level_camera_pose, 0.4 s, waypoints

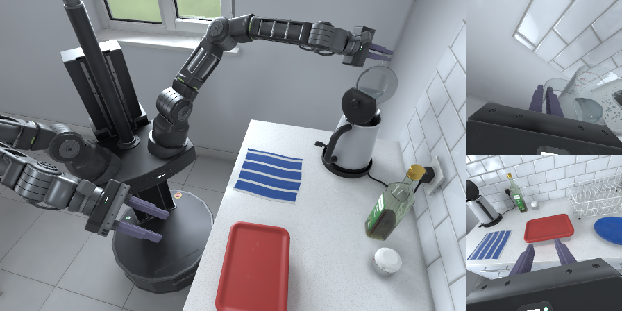R -186 571 331, 84 53 -9, -11 0 -99, 48. L 490 428 862, 92 34 19, -22 87 -44, 9. Camera 1693, -2 72 70, 100 2 0
R453643333584553491489500401048 L622607465592534519478587456009

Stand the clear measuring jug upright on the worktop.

L623611471589544511470576442000
